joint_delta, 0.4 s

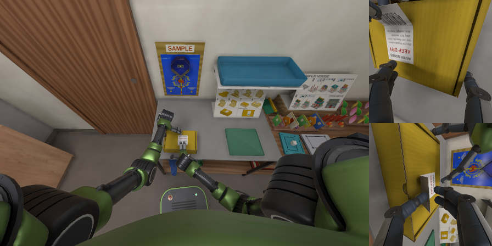R joints -45 -15 104 -17 -74 49, 444 -28 891, 88 -3 -47, 47 -1 88, 12, tips 0 -14 145, 12 15 146, -12 15 147. L joints -19 19 72 -19 -94 -80, 557 44 869, -5 -35 -93, 13 93 -35, 126, tips 0 75 146, 12 -73 147, -12 -74 147. Torso joints 733. Base. Head -6 57. Camera 101 -7 1725, 54 -5 -84, -10 -99 0

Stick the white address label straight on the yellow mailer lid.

R497496519501484498506t500496502i500500500m500500500 L500499501501500500500t500498500i500500500m500501500 B500500500 E501500
